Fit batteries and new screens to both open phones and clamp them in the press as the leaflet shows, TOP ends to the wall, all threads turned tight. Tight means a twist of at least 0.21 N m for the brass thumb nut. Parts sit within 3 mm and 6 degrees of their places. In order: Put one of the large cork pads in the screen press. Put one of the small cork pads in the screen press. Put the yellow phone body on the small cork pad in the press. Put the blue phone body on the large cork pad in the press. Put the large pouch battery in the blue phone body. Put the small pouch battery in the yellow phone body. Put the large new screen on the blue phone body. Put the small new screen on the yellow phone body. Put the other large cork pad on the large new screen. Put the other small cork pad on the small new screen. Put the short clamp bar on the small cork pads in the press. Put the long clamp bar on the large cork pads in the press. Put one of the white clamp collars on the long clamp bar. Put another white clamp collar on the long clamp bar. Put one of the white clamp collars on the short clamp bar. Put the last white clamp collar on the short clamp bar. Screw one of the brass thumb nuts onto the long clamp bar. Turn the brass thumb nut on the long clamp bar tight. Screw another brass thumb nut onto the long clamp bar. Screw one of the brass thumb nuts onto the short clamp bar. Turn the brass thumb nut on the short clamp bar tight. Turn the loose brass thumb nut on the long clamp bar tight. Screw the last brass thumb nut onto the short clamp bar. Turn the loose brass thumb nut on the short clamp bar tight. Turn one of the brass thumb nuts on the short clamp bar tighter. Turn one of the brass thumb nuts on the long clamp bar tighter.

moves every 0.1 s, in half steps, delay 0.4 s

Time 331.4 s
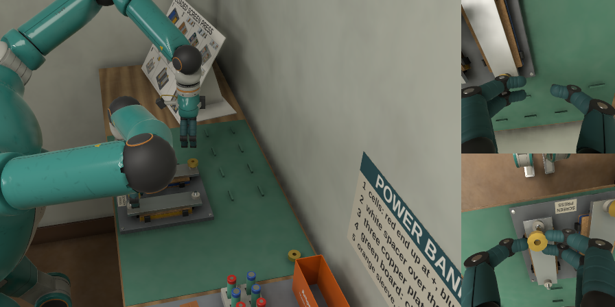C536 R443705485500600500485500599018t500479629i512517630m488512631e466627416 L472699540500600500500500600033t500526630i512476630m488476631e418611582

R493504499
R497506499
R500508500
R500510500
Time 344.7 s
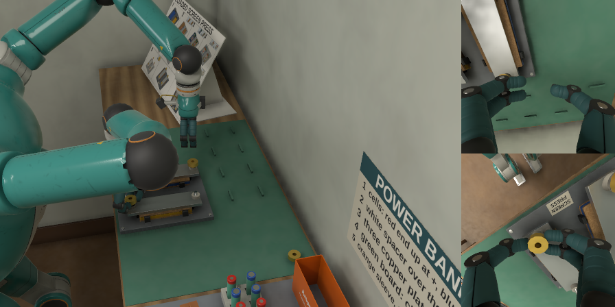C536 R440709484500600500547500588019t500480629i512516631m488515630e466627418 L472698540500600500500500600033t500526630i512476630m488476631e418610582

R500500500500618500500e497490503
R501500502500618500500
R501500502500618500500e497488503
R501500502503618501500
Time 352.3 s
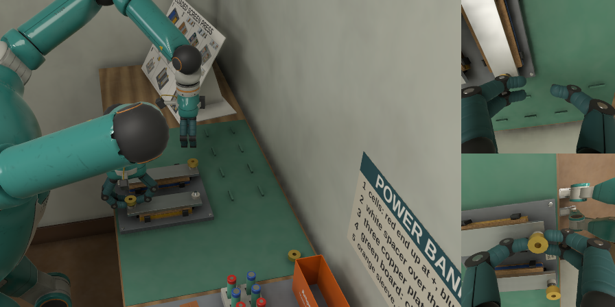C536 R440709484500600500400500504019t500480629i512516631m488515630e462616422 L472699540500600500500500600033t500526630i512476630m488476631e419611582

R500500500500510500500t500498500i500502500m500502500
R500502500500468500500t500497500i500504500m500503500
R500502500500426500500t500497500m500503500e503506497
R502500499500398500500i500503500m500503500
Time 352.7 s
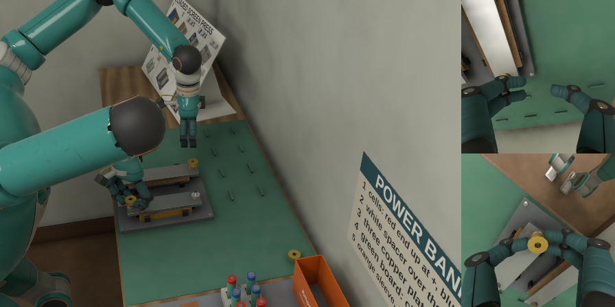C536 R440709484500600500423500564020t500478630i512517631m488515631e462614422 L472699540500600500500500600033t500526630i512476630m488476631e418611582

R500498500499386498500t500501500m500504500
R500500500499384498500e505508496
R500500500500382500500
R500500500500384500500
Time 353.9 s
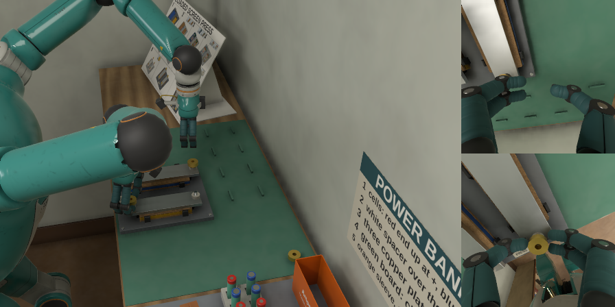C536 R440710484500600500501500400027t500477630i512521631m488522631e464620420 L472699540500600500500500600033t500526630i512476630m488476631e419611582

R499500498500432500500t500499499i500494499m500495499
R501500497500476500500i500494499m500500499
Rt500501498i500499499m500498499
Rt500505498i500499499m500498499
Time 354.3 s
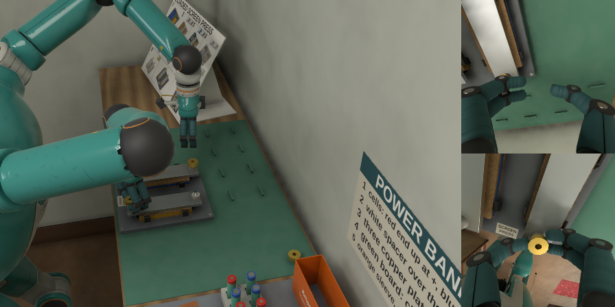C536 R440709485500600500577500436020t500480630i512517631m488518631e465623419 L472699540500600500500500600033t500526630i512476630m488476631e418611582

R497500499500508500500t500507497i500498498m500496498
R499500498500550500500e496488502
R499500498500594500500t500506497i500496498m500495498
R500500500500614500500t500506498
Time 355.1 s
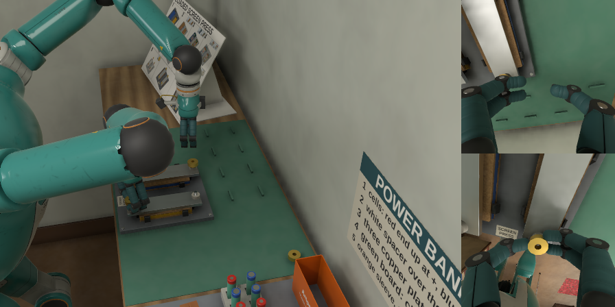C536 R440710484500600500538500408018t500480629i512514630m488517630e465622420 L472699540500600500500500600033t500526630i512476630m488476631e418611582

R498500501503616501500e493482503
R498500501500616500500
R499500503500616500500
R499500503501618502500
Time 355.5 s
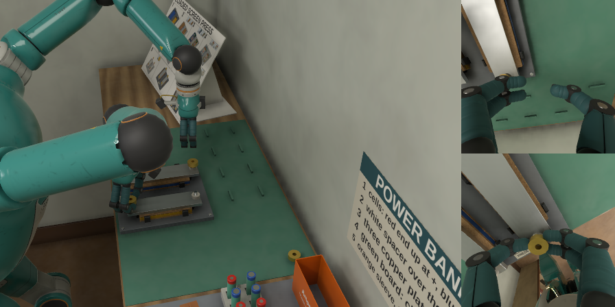C536 R440710484500600500451500413018t500480630i512515631m488517631e464620420 L472699540500600500500500600033t500526630i512476630m488476631e418611582

R501500502501618502500e494488507
R501500502500618500500
R499500503500608500500
R501500502501568502500e495490504
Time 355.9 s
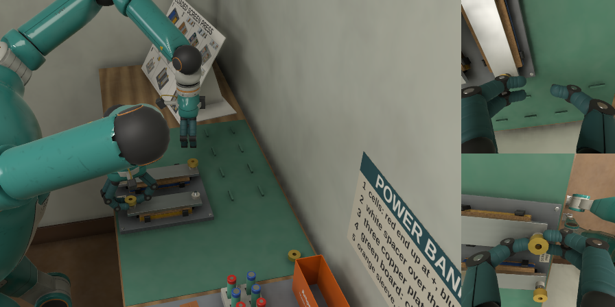C536 R440710484500600500402500482018t500480630i512515631m488517631e463617421 L472699540500600500500500600033t500526630i512476630m488476631e418611582

R502500504500524500500
hold
hold
R501498502t500504498i500497499 L491496495500502500500
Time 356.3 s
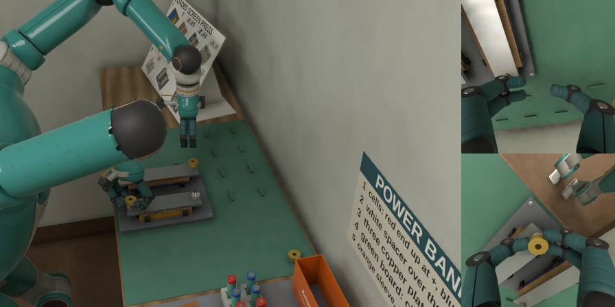C536 R440710484500600500415500553018t500481630i512515631m488517631e462614422 L472699540500600500500500600033t500526630i512476630m488476631e418611582

R501494502t500501500i500499500m500498500 L479492488500506500500
R501480502t500499500i500501500m500501500 L456494472500512500500
R505466502500498500500t500498500i500502500m500502500 L434498458500518500500
R523460494500488500500t500497499i500503499m500504499 L415498444500524500500
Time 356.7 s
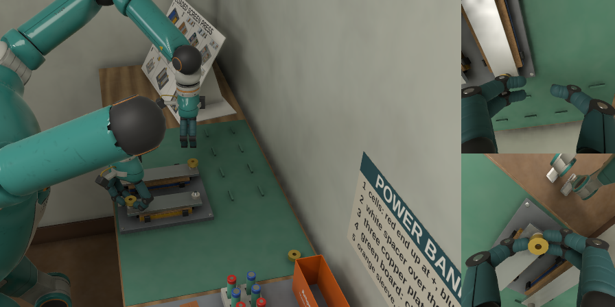C536 R440710484500600500416500554018t500480630i512515631m488517631e461614423 L472698539500600500501500600033t500526630i512476630m488476631e418610582

R547464483500476500500t500500499i500498499m500500499 L405500438500526500500
R576478474500464500500t500495500i500507500m500505500 L402500435501526502500e492468477
R596494469498454501500t500497500i500507500m500505500 L403500437499526503500
R603500466497448499500 L412502443499524503500
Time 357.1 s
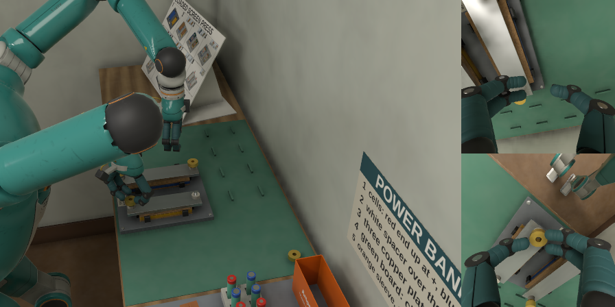C536 R442704484500600500414500551023t500478630i512517631m488519631e460611419 L458697530501600500514500599033t500526630i512476630m488476631e415606582

R603500466498448496500 L425506453498520501500
R605500465498448496500e500520471 L448510469498514501500
R605502465499448498500e502520479 L472512482501508502500
R603502466499448498500e504522485 L490508492501504502500
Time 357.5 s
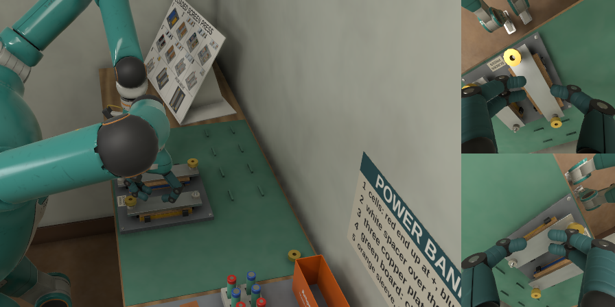C536 R461701478500600499402500521032t500475630i512523631m488524631e460616407 L437698517500600500533500594033t500526630i512476630m488476631e415600576

R603500466498448496500e506520493
R603500466498448496500
R601500467499448498500
R602500468499446498500
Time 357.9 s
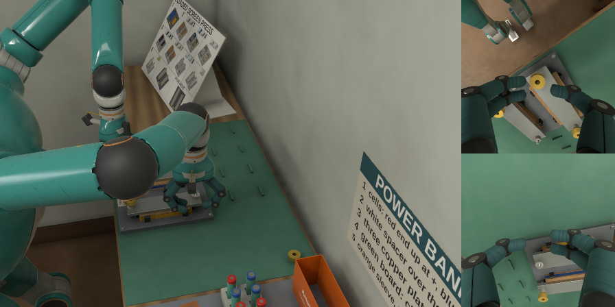C536 R484701470501600499402501482033t500474630i512524631m488525631e461621402 L430700512500600501540499592033t500526630i512476630m488476631e416599572

R604500468500446496500
R603506466500448496500
R599514466501450497500
R587530473501458497500
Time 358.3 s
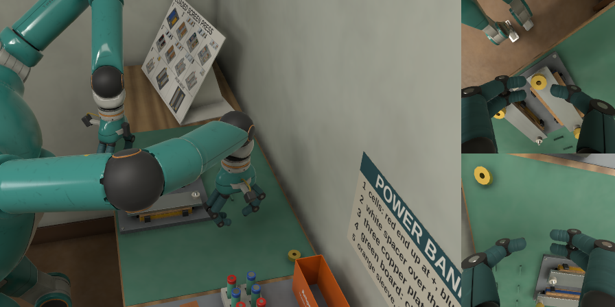C536 R507701463502600499416501445033t500474630i512524631m488525631e463627403 L430700512500600500540500592033t500526630i512476630m488476631e416599572

R568546480498466496500
R539544489498480496500
R515534495501492497500
R504518498
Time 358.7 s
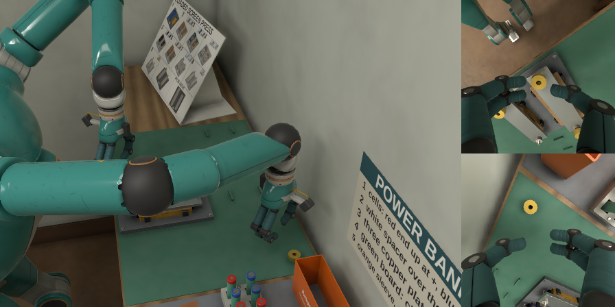C536 R529705456502600501441502419033t500474630i512524631m488525631e467636411 L430700512500600500540500592033t500526630i512476630m488476631e416599572

hold
hold
R502508499499500498500 L500510500t500497500i500503500m500503500
R505520497500500496500 L502520499t500497499i500501499m500502499
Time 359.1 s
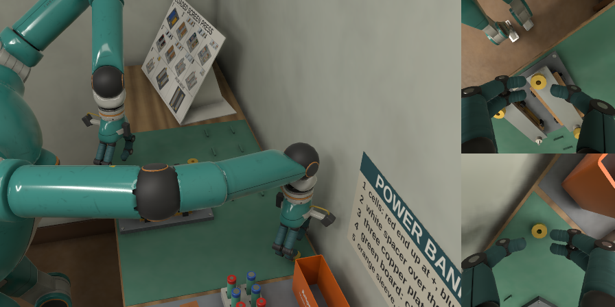C536 R534712454503600501449503414033t500474630i512524631m488525631e469642415 L430700512500600500540500592033t500526630i512476630m488476631e416599572

R505530497500500496500 L503528501t500497500i500502500m500502500
R503532497501500497500 L503530501t500499500m500501500
R502526499 L500524500t500498501i500502501m500503501
R500516500t500506500i500495500m500496500 L500516500t500496500i500504500m500505500
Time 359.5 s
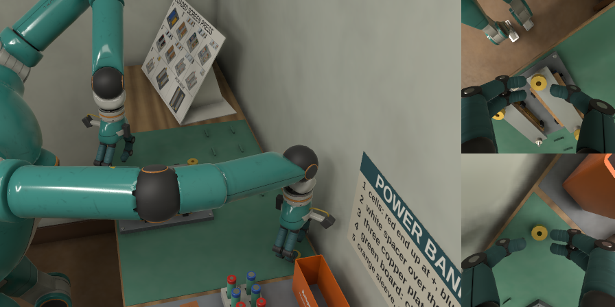C536 R535714454505600501449504414033t500474630i512524631m488525631e469643414 L430702512500600500540500592030t500524629i512477630m488477630e418600571

R500508500m500495500 L500508500500502500500i500505500m500505500
R500504500i500495500m500495500 L500502500500506500500t500499500i500505500m500505500
Rt500503500i500495500m500495500 L500500500499508498500t500502500i500505500m500505500
Ri500495500m500495500 L499500498499516498500t500501500i500500501m500501500
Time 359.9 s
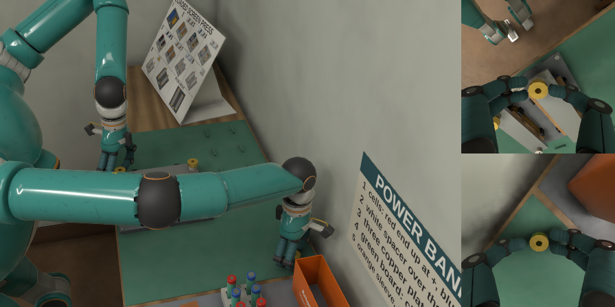C536 R535720454506600502449505414031t500476630i512524631m488524630e469645414 L430707512500600500540500592025t500522630i512479630m488480631e420603570

Rt500497500i500495500m500495500 L500500500500554500500t500498499i500500499m500501499e502506504
Rt500499499i500499499m500500499 L500500500500594500500t500495498i500501499m500501499
Rt500502498i500499499m500499499 L498500501500610500500t500494497i500503498m500503498
R500500500t500505497i500499498m500499498 L498500501498614501500t500496498m500502499e505520515
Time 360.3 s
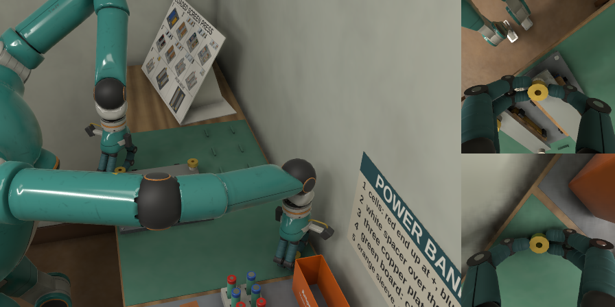C536 R535720454506600502449505414021t500480630i512518631m488518631e469646414 L430707512501600500547500588021t500522630i512483631m488484631e421603570

R500498500t500505498i500497499m500497499 L498500501500616500500t500496498m500503499
R500494500t500505499i500496499m500496499 L498500501499616498500
R498484501500498500500i500496499 L498500501500616500500t500495498i500504499m500505498e505520511
R495470504500492500500m500495499e496476495 L498500501500616500500t500494498
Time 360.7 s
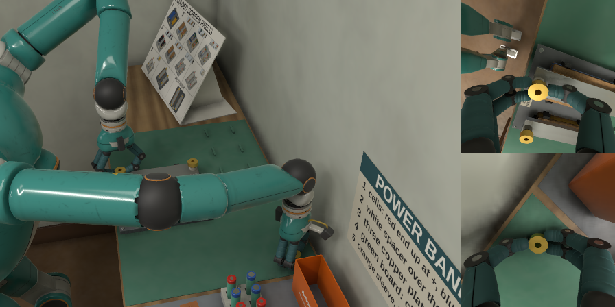C536 R535720454506600502449505414020t500480629i512516631m488518630e469646414 L430708512500600500595500530019t500520629i512484630m488484630e422607573

R484456509500474500500t500505498i500495498m500495498 L500500500499616498500
R473446519499452498500 L500500500497616499500e501514513
R461454529500432500500 L500500500498616501500
R453462533500420500500 L500500500500614500500e503514507
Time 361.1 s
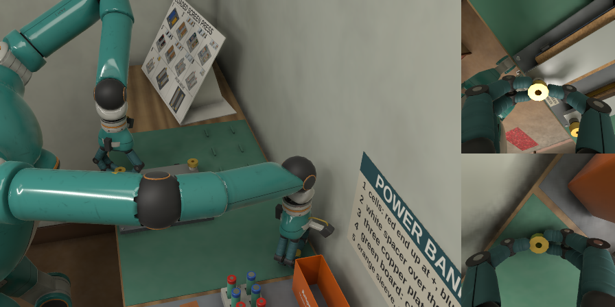C536 R535717454506600502452505413018t500481629i512516631m488517631e469643414 L430708512500600500584500445018t500520629i512484630m488485630e423611576

R452472535500414500500 L500500500499614498500
R451482536500410500500 L500500500499614498500e502510508
R451490536500408500500 L500500500500616500500
R451494536500408500500 L500500500500616500500e503510505
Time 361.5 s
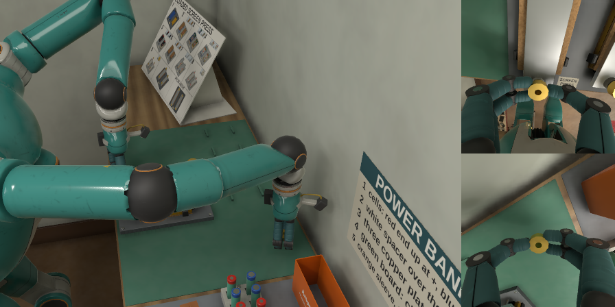C536 R527707460505600505498505400018t500481629i512515631m488517631e467637409 L430708512500600500511500401018t500520629i512484630m488485630e424615578

R451500536500410500500 L500500500498614501500
R450500539500410500500 L500500500498616501500
R450500539501410502500e503498512 L500500500497616499500e501510506
R450500539501408502500 L500500500499616498500
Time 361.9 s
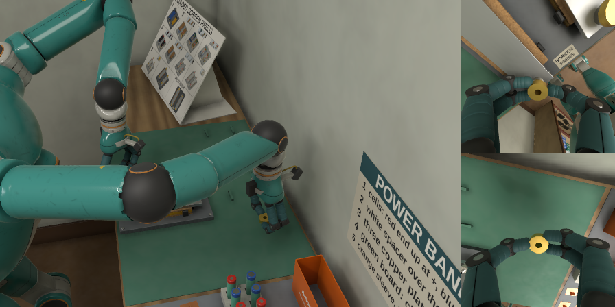C536 R515704468501600506563504422018t500481629i512515631m488517631e466636407 L430708512500600500431500428018t500520630i512484630m488485630e424617579

R449500537500408500500 L499500498500616500500
R451500536500410500500 L499500498500614500500e503512503
R451500538500408500500 L499500498498616501500
R449500537500410500500 L499500498500610500500t500496498i500503499m500503499e503508505
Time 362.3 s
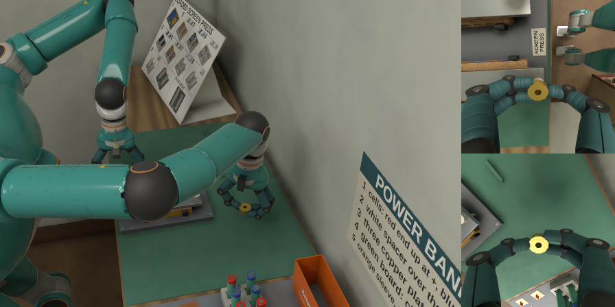C536 R504704476496600506598505481018t500481629i512515631m488517631e467636409 L430708512500600500400500508018t500520630i512484630m488485630e424620581

R449500537500410500500 L499500498499584498500t500499500i500501500m500501500
R451498536500410500500 L497500499500552500500t500501500i500499500m500499500
R454502534500418500500e503498531 L497500499500510500500t500502500i500498500m500498500
R461500529500430500500 L497500499500468500500t500503500i500496500m500497500e499492494
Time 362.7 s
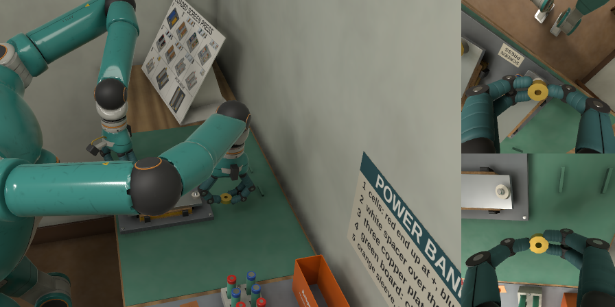C536 R493704484493600501587505549018t500481629i512515631m488517631e468637414 L430708512500600500441500581018t500520630i512484630m488484630e425623582

R473502519501452502500 L498500501500426500500t500503500m500497500
R485504511501474502500 L500500500501396502500m500497500e497486495
R494504505500488500500 L502500499501384502500t500501500
L502500499502384499500i500499500m500498500
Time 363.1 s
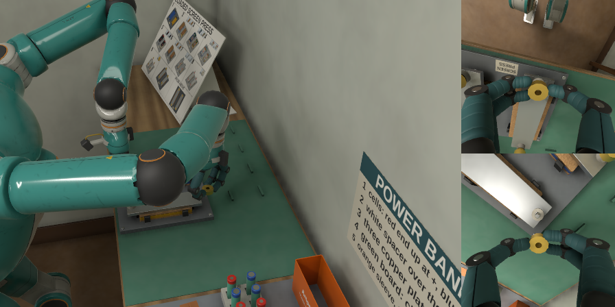C536 R483704491493600497542505590018t500481629i512515631m488517631e469637420 L430708512500600500450500587023t500522630i512482631m488482631e425623582

L501500502502382499500t500499500i500499500e497486495
L500500500500382500500i500499500
L500500500500382500500i500499500e497488495
L500500500501384502500
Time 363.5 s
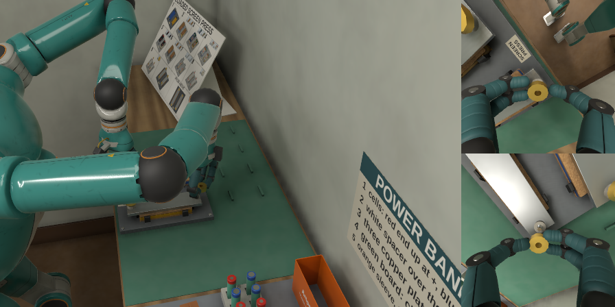C536 R480705493493600496530506595018t500481629i512515631m488517631e469637422 L430708512500600500402500522027t500524630i512480631m488479631e425621581

L500500500501384502500e497486495
L500500500500382500500
L500500500502382499500e497482493
L498500501503382501500
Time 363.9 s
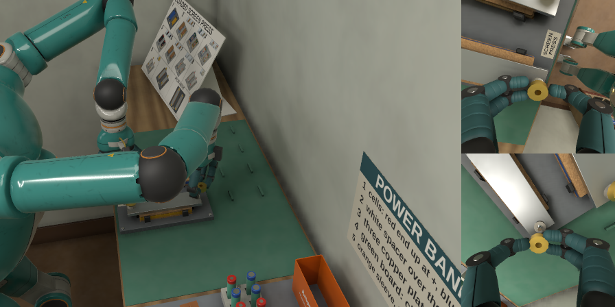C536 R480705493493600496530505595018t500481629i512515631m488517631e469637422 L430708512500600500422500437027t500523630i512479631m488479631e424618580

L500500500500382500500
L502500499500382500500e496484491
L500500500501382502500
L500500500503382501500
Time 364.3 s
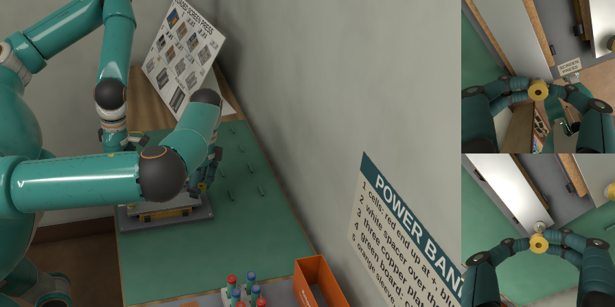C536 R480705493493600496530506595018t500481629i512515631m488517631e469638422 L430708512500600500501500400027t500523630i512479631m488479631e424615578

L500500500502384499500e497482488
L500500500500384500500
L500500500500382500500e494478487
L500500500500382500500
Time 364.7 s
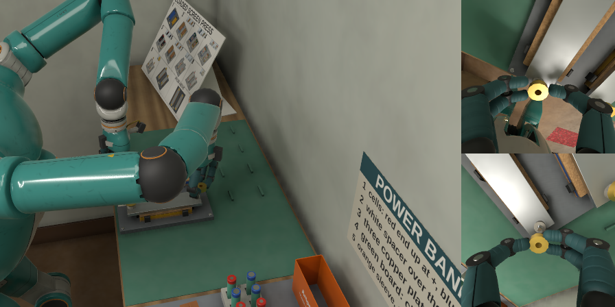C536 R480705493493600496530505595018t500481629i512515631m488517631e469638422 L430708512500600500579500439027t500523630i512479631m488479631e423612576

L500500500501382502500
R500500500 L500500500501382502500t500495500i500504500m500505500e495480485
Ri500496498m500494497 L500500500503382501500i500505500
L500498500502390499500t500495500i500505500m500505500
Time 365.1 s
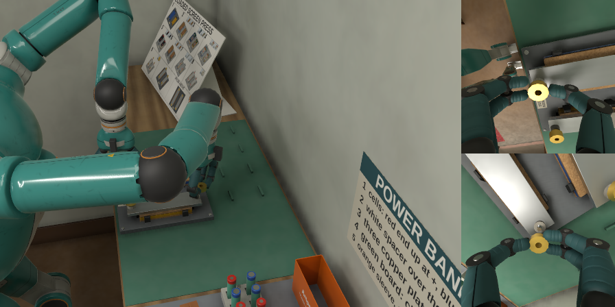C536 R480705493493600496530505595018t500481629i512515631m488517631e469637422 L430708512500600500597500523027t500523630i512479631m488479631e422608574

L497500499500432500500t500501499i500505500m500506500
L497500499500476500500t500500498i500501499m500501499
Lt500498498i500501499m500502498
Lt500495498i500501499m500502498
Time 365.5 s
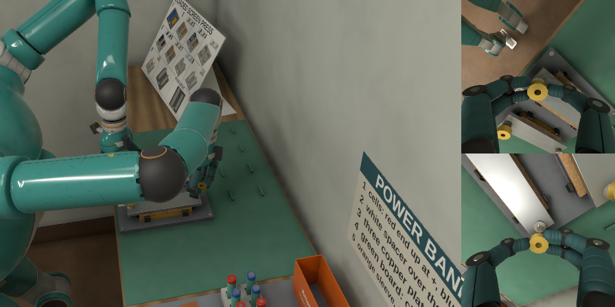C536 R481705493493600496530506595018t500481629i512515631m488516630e469637422 L430708512500600500545500590021t500520631i512482631m488482631e421604570

Lt500496498
R493500503501508497500 Lt500495498i500502499m500504498
R485502507500514496500
R483502506500514496500
R487502506501512497500 Lm500504499
